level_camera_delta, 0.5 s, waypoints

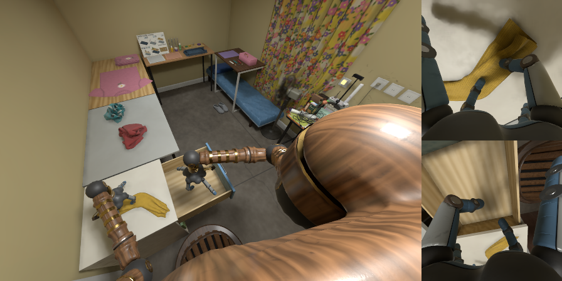R -92 866 346, 0 100 0, -55 0 -84, 54, tips 0 -37 179, 140 0 163, 0 37 179, -146 0 157. L -542 954 230, 0 100 0, -94 0 -33, 53, tips 0 36 179, 146 0 158, 0 -36 179, -146 0 157. Base. Camera 1754, 0 79 62, 100 0 0

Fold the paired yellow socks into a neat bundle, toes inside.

R500500500500500500499t500500500i506500494m500500500r500500501 L505502502500500500485t500492500i500500500m500508500r500500501 B500500500
